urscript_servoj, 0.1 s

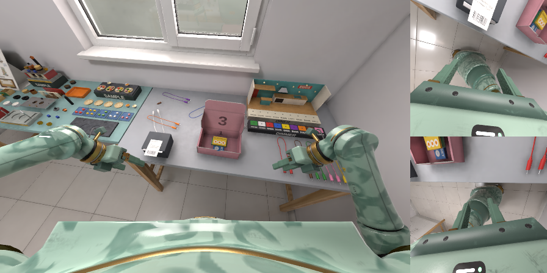R joints -3 34 8 127 111 -134 73, 315 -284 171, 8 38 -92, 3 -92 -38, 40. L joints 28 79 -50 127 98 -67 60, 322 279 170, 9 -39 -92, -2 -92 39, 88. Torso joints 425. Base. Head 0 54. Camera 110 0 652, 58 0 -81, 0 -100 0
servoj([-0.0588, 0.5922, 0.1416, 2.2252, 1.9319, -2.3424, 1.2818]) # right
rq_move(162) # right
servoj([0.4890, 1.3741, -0.8742, 2.2151, 1.7126, -1.1680, 1.0433]) # left
rq_move(51) # left
set_torso([0.425])
set_base([0.000, 0.000, 0.0000])
set_head([0.0011, 0.9501])

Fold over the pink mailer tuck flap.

servoj([-0.0542, 0.5919, 0.1370, 2.2229, 1.9305, -2.3427, 1.2843]) # right
servoj([0.4908, 1.3707, -0.8741, 2.2085, 1.7177, -1.1719, 1.0392]) # left
set_base([-0.014, -0.012, 0.0571])
set_head([0.0030, 0.9493])
